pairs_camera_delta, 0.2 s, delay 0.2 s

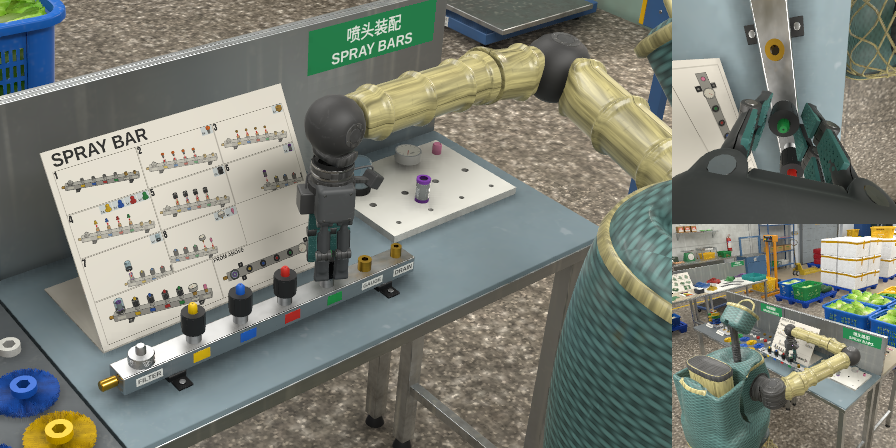R -13 54 1706, -5 84 54, 23 54 -81, 41. Base. Camera 1050, 4 -84 -54

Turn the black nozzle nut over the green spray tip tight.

position x=+0 y=+0 z=+0 rotation rx=+0.0 ry=+0.0 rz=-0.1 grip=-18 | base forward=+0 left=+0 turn_left=+0.0
